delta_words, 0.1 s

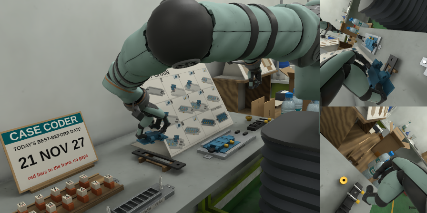R 380 242 1161, 0 100 0, 67 0 75, 11, tips 15 23 91, 14 56 92, 6 37 62. L -34 273 727, -17 96 22, -81 -1 -59, 24, tips 13 -15 91, 13 -64 91, 5 -38 53. Base. Camera 395, -1 25 97, 100 5 0

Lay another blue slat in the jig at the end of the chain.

R away 1 open 1t501500500i500500500m500500500 L right 43 down 5 away 22 tipnear 1 cw 13 tipright 1 close 16t501491498i501509497m500500500 B500500500
